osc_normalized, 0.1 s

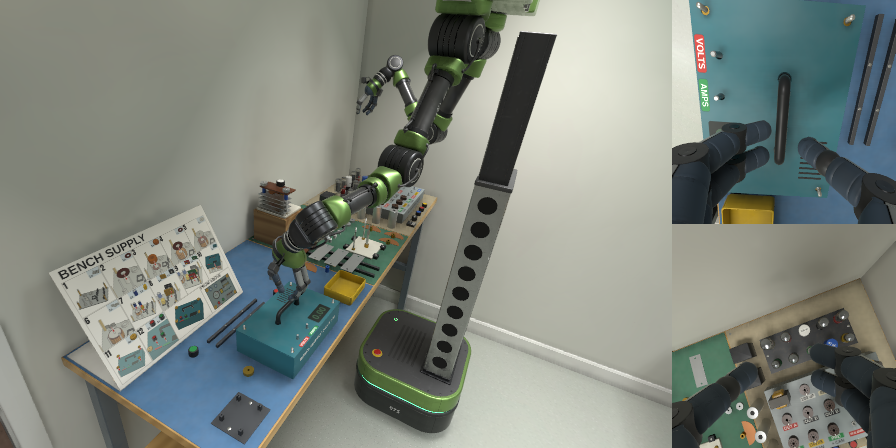R 534 -265 1243, 37 -4 -93, -26 -96 -6, 42, tips 0 -30 145, 12 29 147, -12 29 146. L 272 730 952, 0 0 -100, 100 -1 0, 22, tips 0 20 145, 12 -19 147, -12 -19 146. Base. Camera -145 1382 1556, 37 -81 -46, -88 -46 9

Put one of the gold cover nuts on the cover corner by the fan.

[0.000, 0.000, 0.000, 0.000, 0.000, 0.000, 0.34, 0.000, 0.000, 0.000, 0.000, 0.000, 0.000, 0.000, 0.000, 0.000, -0.019, -0.007, 0.001, 0.000, 0.001, -0.042, 0.62, 0.000, 0.017, 0.000, 0.000, -0.015, 0.000, 0.000, -0.020, 0.000, 0.000, 0.000, 0.000]
